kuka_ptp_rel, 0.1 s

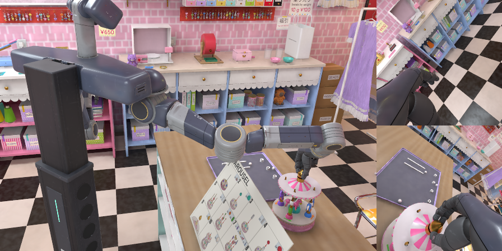R joints 85 82 -67 28 103 -94 -90, 340 -685 204, 0 0 -100, 84 53 0, 19, tips 15 29 124, 24 64 125, 6 63 125, -10 41 63, -21 39 57. L joints 21 27 11 122 1 -113 -9, 410 368 219, 0 0 -100, -92 -39 1, 96, tips 15 12 123, 21 -106 124, 4 -106 125, -13 -107 122, -28 -104 102. Torso joints 616. Base. Camera -702 -842 858, 77 47 -44, 53 -85 3

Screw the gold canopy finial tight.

R: PTP_REL {A1 4.12, A2 -1.73, A3 0.11, A4 7.87, A5 -1.70, A6 5.15, A7 9.94}
R: GRIP(4.1)
R: SET_little({little_x 0.0, little_y 0.5, little_z -0.9})
L: PTP_REL {A1 0.00, A2 0.01, A3 0.00, A4 0.06, A5 0.00, A6 -0.06, A7 0.00}
